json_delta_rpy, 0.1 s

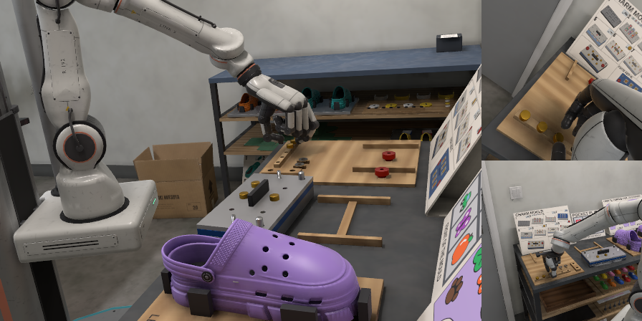R 564 81 828, 0 1 -100, 94 -34 -1, 14, tips 25 42 155, 24 92 157, 9 62 105, -14 57 93, -30 55 85. Base. Camera 481 -1199 1224, -3 95 -31, 99 0 -11

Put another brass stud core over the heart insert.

{"arm": {"position": {"x": -0.1, "y": 0.0, "z": -4.8}}}
